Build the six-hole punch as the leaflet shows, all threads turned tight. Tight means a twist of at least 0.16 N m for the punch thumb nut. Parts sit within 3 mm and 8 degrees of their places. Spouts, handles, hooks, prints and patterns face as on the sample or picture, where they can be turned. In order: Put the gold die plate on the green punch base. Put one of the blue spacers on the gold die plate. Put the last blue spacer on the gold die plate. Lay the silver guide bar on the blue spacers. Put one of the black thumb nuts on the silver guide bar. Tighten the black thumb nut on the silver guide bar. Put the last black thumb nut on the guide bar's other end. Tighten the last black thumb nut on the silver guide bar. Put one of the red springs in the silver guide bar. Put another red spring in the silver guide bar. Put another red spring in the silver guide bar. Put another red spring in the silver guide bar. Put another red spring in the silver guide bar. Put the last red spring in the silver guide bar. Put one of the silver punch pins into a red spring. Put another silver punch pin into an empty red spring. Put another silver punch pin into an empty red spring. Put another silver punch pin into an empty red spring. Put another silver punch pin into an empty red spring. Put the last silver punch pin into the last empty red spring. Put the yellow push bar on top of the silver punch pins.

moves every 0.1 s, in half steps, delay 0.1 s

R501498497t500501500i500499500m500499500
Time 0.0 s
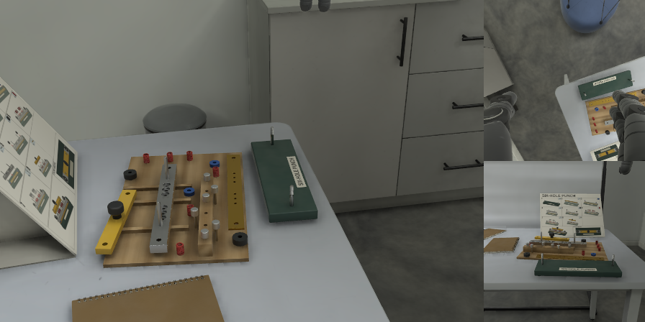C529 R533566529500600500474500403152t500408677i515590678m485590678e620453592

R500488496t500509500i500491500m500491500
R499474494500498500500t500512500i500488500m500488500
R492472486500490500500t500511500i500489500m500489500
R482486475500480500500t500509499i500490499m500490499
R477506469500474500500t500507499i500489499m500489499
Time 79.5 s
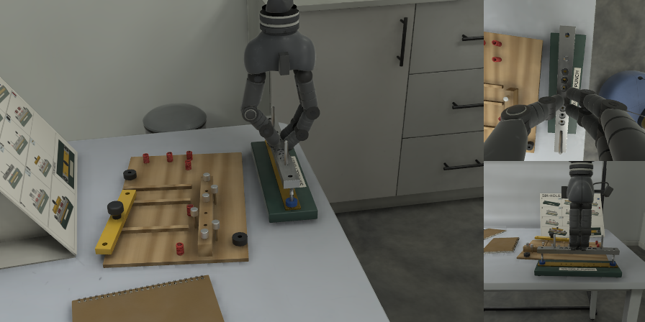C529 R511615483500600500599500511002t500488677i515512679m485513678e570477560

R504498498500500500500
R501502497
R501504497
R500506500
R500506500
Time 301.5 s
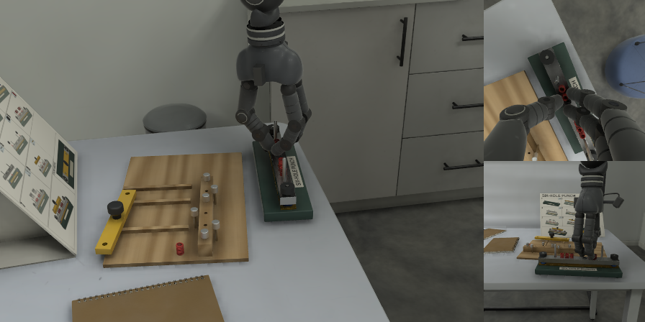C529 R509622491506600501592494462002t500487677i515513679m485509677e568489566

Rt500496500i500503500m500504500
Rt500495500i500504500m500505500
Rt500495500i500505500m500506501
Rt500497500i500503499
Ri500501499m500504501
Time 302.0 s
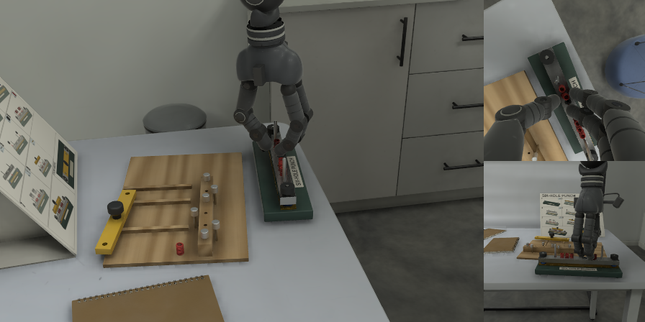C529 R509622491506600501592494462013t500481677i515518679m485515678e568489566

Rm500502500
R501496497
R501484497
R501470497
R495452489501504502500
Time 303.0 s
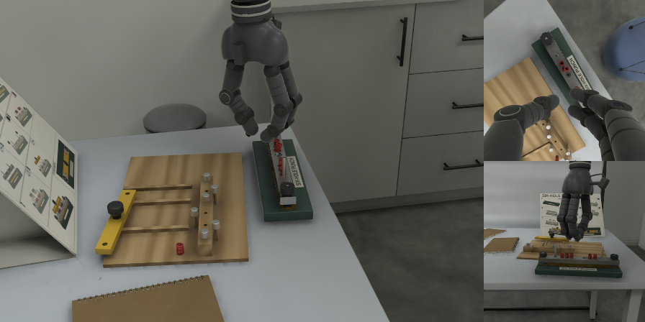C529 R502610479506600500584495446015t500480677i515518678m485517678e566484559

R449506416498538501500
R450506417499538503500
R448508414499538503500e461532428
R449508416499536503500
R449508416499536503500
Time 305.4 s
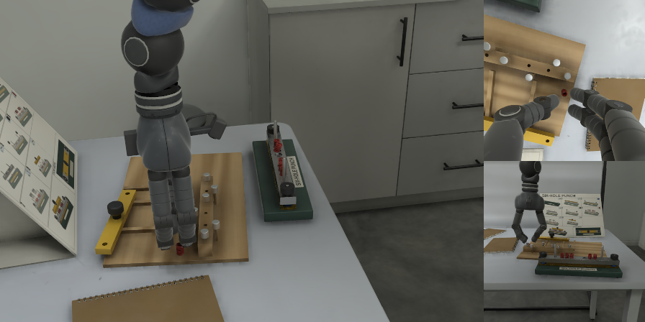C529 R470627432501600494523494403015t500480677i515518678m485517678e543511514

R501516497
R502514499
R502508499
hold
hold
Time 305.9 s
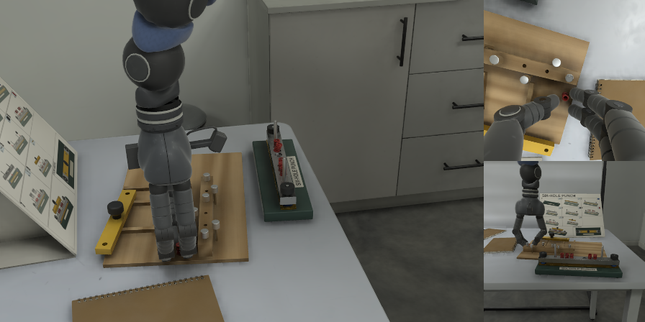C529 R470631432501600494523494403015t500481677i515518678m485517678e542513514

hold
Rt500505500i500495500m500496500
Rt500506500i500494500m500495500
Rt500506500
Rt500506500i500494500m500495500
Rt500503500i500497500m500495500
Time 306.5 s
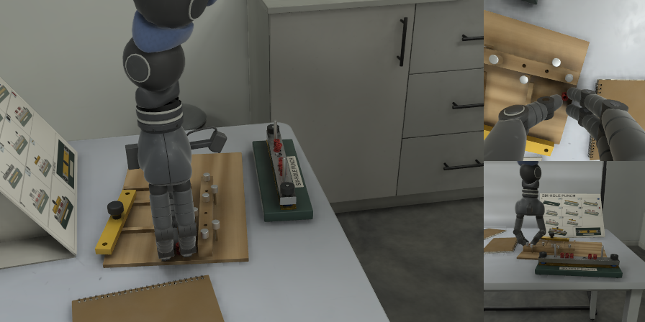C529 R470631432501600494523494403005t500486677i515513679m485513678e542514514

Rt500500499i500499499m500495500
Rt500503499i500497499m500499500
Rt500504498i500496498m500500499
R502496499i500496499
R502486499
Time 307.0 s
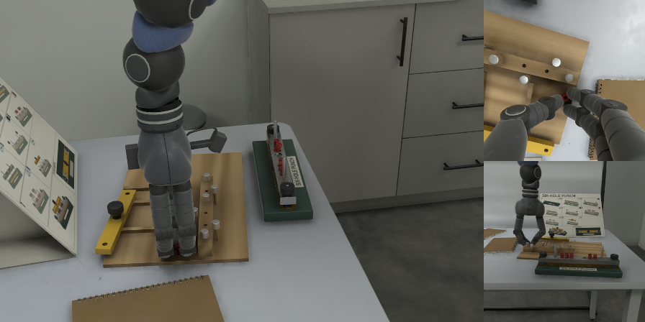C529 R470631432501600494523494403001t500487677i515513679m485509678e542514514

R503472501t500503499
R509454509500492500500
R515444519500484500500
R526448532500474500500
R535462544500466500500e517454538
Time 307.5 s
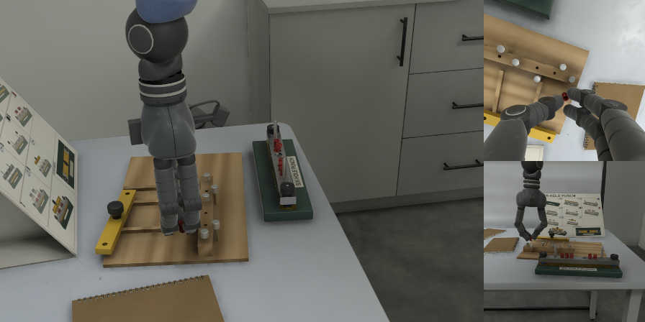C529 R472621435501600494531494405001t500488677i515513679m485509677e544508517

R539476553502464499500e519462546
R540482554502462499500e518472551
R541488556499462498500e519476553
R541490556499462498500
R542488555502462499500
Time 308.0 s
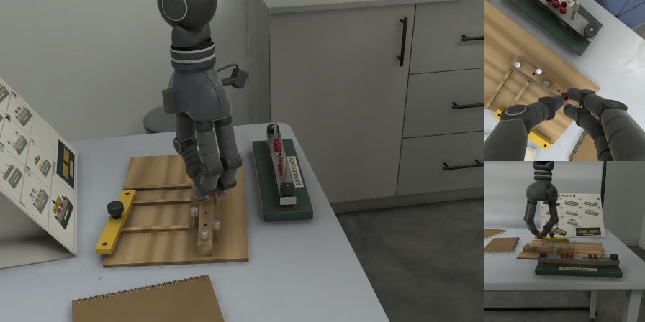C529 R483617450503600495561494421001t500488677i515513679m485509677e550497531

R542488554502462499500
R540490554500464500500
R541490556499464498500
R543488557501462497500e527470541
R542488555502462499500
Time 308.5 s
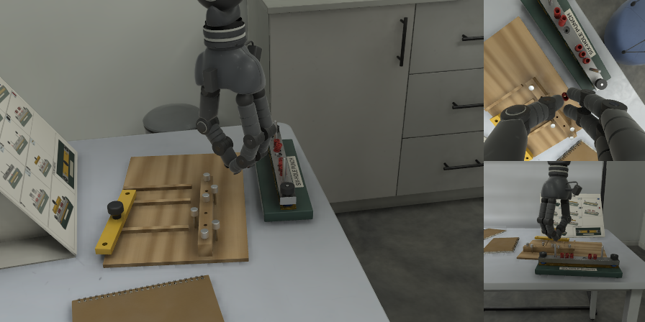C529 R494614465505600496584494446001t500488677i515513679m485509677e557490545

R542488554500462500500
R540490554502462499500
R538492555502464499500
R539498553501464497500e527480536
R537514547499468498500e521490532
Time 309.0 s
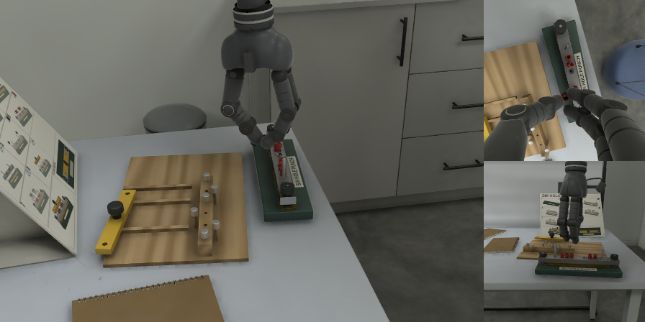C529 R505612480505600499598494479001t500488677i515513679m485509677e565482557

R529528535500474500500e511504526
R519534522502484499500
R508526507
hold
R502502499
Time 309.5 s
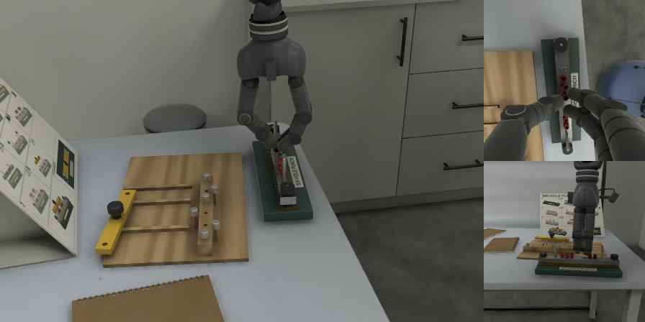C529 R510619487506600500600494495001t500488677i515513679m485509677e568482562

hold
hold
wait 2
R500498496
hold
hold
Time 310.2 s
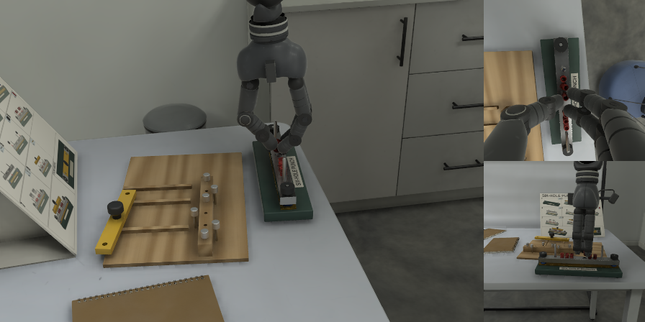C529 R510620487506600500600494494001t500488677i515513679m485509677e568483562

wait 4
R501502497501500502500
R498508496503500501500
R498512496503498501500
R500510496503498501500
R502504499
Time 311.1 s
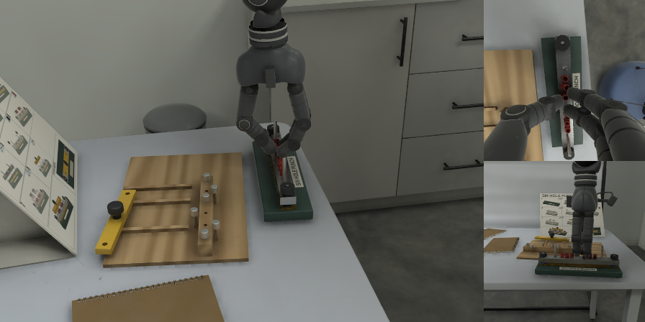C529 R510622487506600501600494495001t500488677i515513679m485509677e567484561

R502500499
hold
hold
hold
R501492497
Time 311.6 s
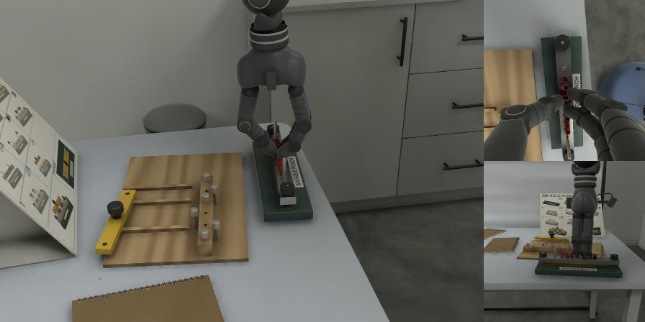C529 R510622487505600502600495495001t500488677i515513679m485509677e566484560

R501488497
hold
hold
hold
hold
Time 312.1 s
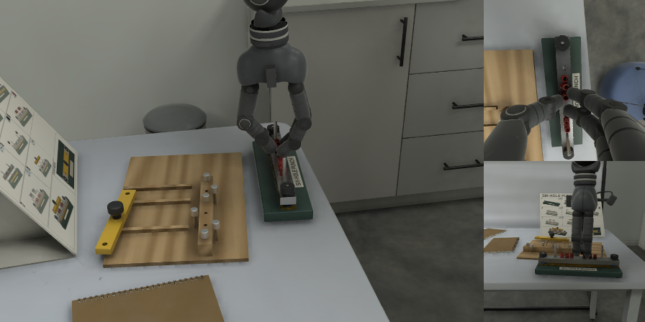C529 R510621487505600502600495495001t500488677i515513679m485509677e567483560

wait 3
R501500497506502499500
R501504497511502500500
R500504496511500500500
hold
hold
